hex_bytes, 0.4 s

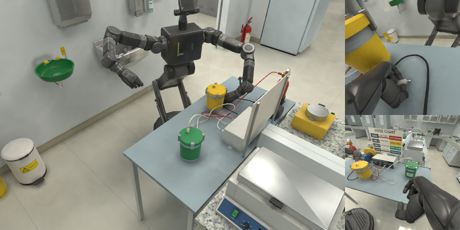R -197 816 1255, 38 85 37, 69 0 -72, 15, tips 18 26 107, 17 68 108, 6 44 75, -10 40 66, -21 39 59. L 410 1131 1487, 1 96 29, 100 -4 7, 2, tips 18 -35 106, 19 -58 106, 6 -45 63, -10 -42 56, -22 -42 51. Base. Camera 1126, 0 64 76, 100 0 0

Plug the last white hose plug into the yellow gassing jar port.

800800800800800800D71800800800800800800800800800800800800800800800800800800800800800FFF800800800800800800800800800800800800800800800800800800
